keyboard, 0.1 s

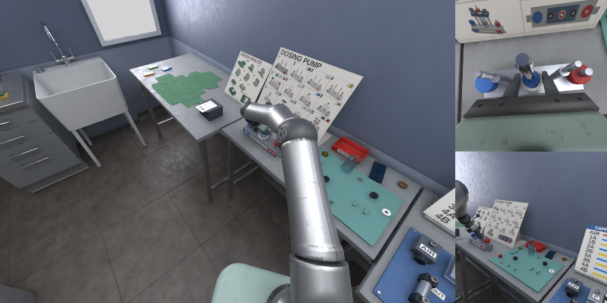R 196 649 746, 47 81 35, 60 0 -80, 45. Base. Camera 729, 0 74 67, 100 0 0

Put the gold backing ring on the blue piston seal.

> r8 z8
